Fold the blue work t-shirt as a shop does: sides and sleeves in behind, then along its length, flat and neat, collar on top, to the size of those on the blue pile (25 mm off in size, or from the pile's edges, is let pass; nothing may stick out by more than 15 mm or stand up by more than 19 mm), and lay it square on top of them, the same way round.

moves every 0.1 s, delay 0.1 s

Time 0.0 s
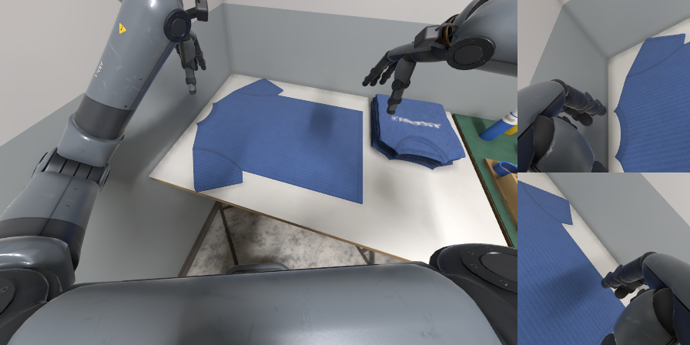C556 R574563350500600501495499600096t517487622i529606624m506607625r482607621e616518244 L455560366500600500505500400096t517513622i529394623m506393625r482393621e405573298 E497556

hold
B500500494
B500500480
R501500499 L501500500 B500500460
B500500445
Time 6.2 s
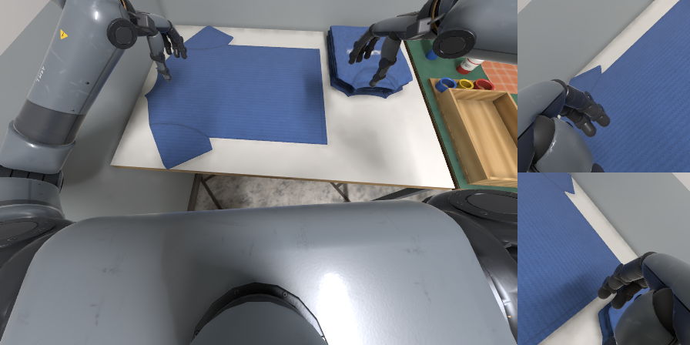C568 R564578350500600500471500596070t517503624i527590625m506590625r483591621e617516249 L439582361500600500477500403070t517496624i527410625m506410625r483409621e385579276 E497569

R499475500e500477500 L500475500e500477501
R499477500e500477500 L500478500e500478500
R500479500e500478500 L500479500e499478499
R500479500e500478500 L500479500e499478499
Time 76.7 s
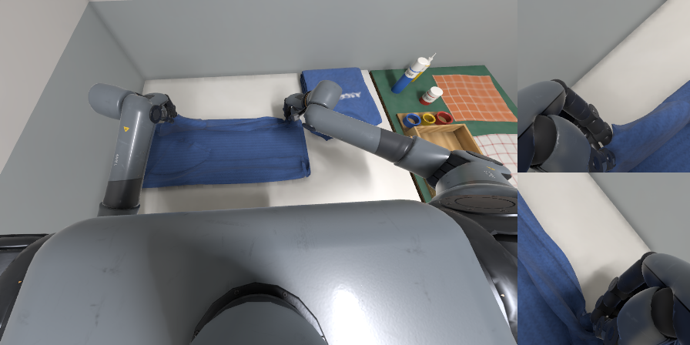C568 R529644365500600500453500588000t518549620i524556624m506558624r487552621e603585279 L418628350499600501495501400000t516457622i524442624m506443624r487447621e407612244 E497569

R501502493499486500500 L501509486499503499500
R501502494500487500500 L501509488500502500500
R500502494500487500500 L500510489500502500500
R501502495500487500500 L501511489500502500500
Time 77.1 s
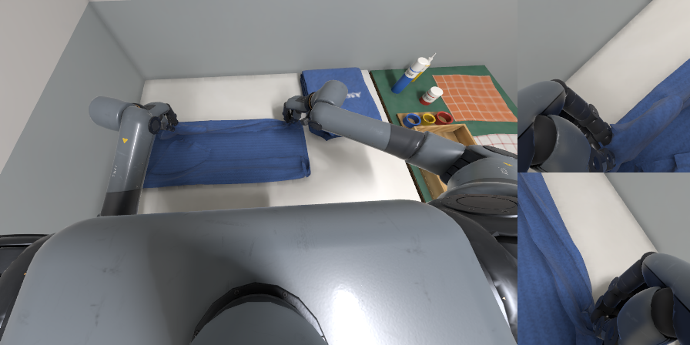C568 R530645362500600501436500577000t518549620i524556624m506558624r487552621e606580279 L418632344500600500492500400000t516456622i524442624m506443624r487447621e407612237 E497569

R501502495499488500500 L501511490500502500500
R501502495499489500500 L501510491
R500502495500490500500 L500510492500502500500
R500502496500491500500 L500510493
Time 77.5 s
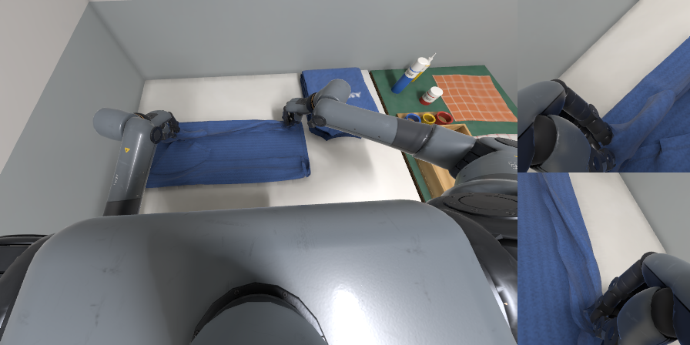C568 R530646360500600500423500564000t518549620i524556624m506558624r487552621e607576281 L419636340500600500489500401000t516456622i524442624m506443624r487447621e408612232 E497569

R500502496500492501500 L500509494500501500500
R500502497500493501500 L500508495500501500500
R500501498499495500500e500494504 L500505497
hold
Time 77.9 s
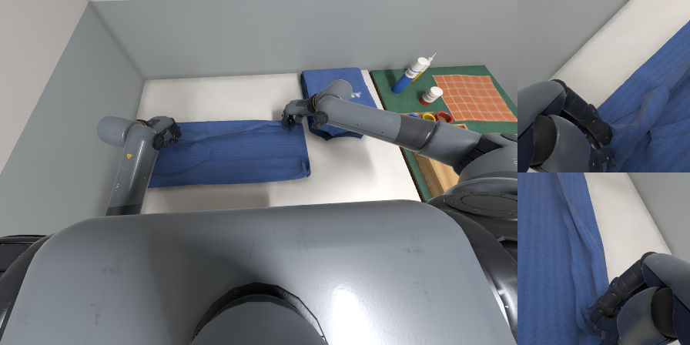C568 R530647359499600501416499555000t518549620i524556624m506558624r487552621e608574282 L419640338500600500487500401000t516456622i524442624m506443624r487447621e408612228 E497569

R500500500 L500500500
hold
hold
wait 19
R501501499 L500502497
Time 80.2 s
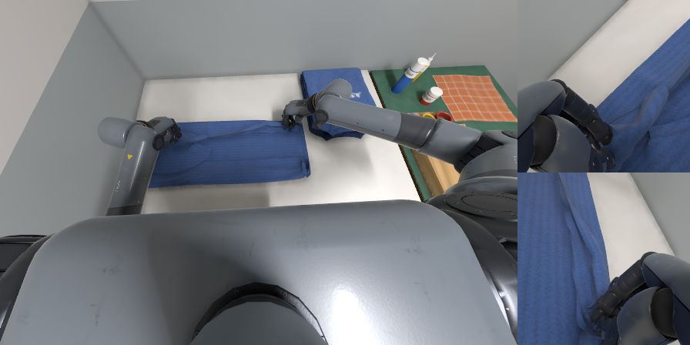C568 R530647358500600500416500554000t518549620i524556624m506558624r487552621e608573283 L419641338500600500487500401000t516456622i524442624m506443624r487447621e408612228 E497569

R501501498 L500504494500501500500
R501502496 L500505491
R502502495 L500505489
R502502495 L500507487500501500500
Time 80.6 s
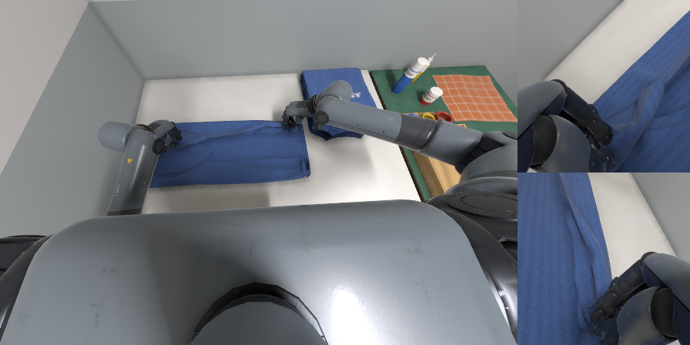C568 R530647357500600500416500554000t518549620i524556624m506558624r487552621e608573282 L418642335500600500486500401000t516456622i524442624m506443624r487447621e408612225 E497569

R502502496 L500507487
R501503495 L500508487500501500500
R501503495 L500508487
R502502495 L500507487500501500500
